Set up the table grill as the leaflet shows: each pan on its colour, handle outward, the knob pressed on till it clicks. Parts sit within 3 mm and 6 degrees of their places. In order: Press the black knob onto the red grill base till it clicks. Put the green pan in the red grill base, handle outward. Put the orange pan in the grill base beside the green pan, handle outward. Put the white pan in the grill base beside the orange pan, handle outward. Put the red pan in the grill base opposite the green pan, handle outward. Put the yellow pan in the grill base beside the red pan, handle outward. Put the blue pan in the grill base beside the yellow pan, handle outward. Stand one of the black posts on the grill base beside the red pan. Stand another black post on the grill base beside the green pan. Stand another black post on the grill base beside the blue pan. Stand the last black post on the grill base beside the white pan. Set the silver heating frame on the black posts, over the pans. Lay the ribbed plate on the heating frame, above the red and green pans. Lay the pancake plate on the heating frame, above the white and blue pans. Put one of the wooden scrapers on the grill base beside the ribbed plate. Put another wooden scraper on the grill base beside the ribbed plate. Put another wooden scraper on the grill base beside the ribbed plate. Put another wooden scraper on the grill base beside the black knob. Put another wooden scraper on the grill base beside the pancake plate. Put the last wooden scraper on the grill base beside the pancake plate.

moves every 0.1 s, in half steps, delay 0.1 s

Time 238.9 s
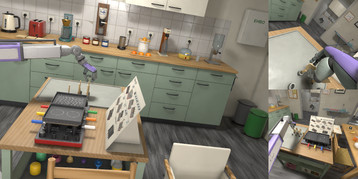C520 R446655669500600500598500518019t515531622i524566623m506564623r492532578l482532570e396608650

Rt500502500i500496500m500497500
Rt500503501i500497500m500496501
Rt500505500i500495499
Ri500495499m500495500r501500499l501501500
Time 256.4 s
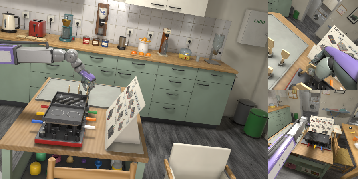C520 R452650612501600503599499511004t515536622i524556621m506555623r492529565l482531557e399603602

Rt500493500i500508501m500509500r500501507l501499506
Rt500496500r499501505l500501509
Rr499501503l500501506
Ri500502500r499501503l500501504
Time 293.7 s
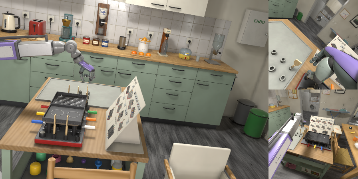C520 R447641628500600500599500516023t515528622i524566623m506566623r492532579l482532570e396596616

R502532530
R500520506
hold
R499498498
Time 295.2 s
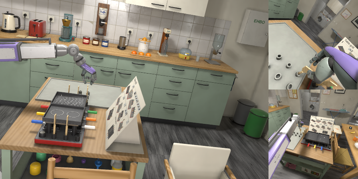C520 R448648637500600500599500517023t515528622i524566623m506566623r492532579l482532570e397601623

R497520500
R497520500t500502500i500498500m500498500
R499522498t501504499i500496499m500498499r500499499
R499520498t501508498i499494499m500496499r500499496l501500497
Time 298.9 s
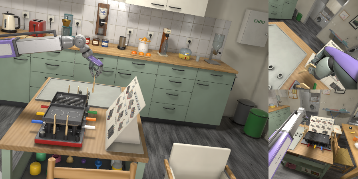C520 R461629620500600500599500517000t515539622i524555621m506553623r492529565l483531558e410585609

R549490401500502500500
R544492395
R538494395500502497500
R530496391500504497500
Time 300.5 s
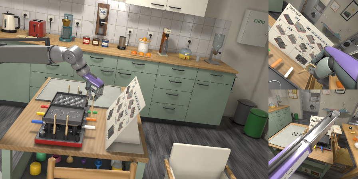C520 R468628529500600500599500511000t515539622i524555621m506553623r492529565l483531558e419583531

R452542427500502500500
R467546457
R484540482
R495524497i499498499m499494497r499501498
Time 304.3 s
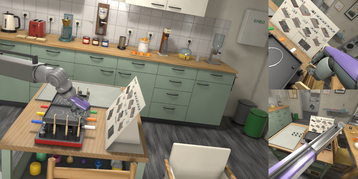C520 R459649514499600500598501519006t515536622i523558622m506556623r492529565l483531557e411602516

Rt500495500r500501506l500499507
Rl500501508
Rr499501503
Rr499501503l500501504
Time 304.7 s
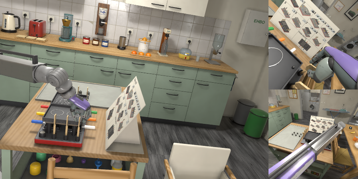C520 R459649514499600500598501519020t515530622i523565623m506565623r492530572l482530565e411602516

Rr499501503
R498496501r500501503l500501502
R498480501l501501502
R498458501r500500502l501501502
R497434500l500501502
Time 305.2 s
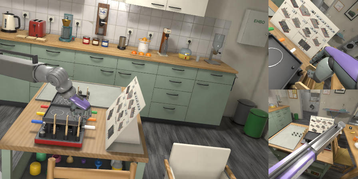C520 R459648514499600500598501519020t515530622i523565623m506565623r491532576l482532568e411601516

R497418500l500501502
R500410500
R498416501
R498436501
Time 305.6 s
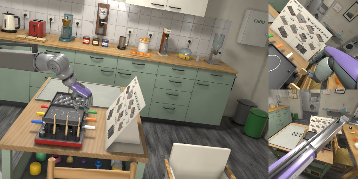C520 R459632514500600500598500519020t515530622i523565623m506565623r491531578l482532570e411587516

R498454501
R498476501
hold
R497498500
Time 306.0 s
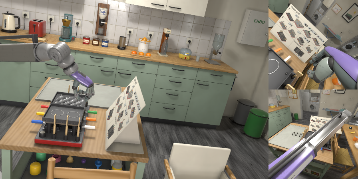C520 R459622514499600500598500519020t515530622i523565623m506565623r491531578l482532570e412578516

hold
hold
hold
hold
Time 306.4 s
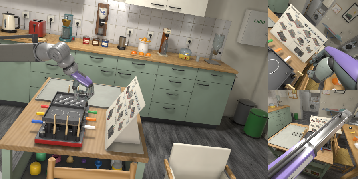C520 R459622514499600500598501519020t515530622i523565623m506565623r491531578l482532570e411578516

hold
hold
hold
hold
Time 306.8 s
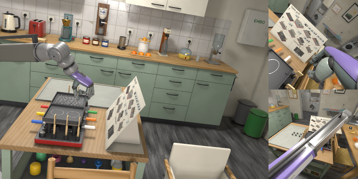C520 R459622514499600500598501519020t515530622i523565623m506565623r491531578l482532570e411578516

done
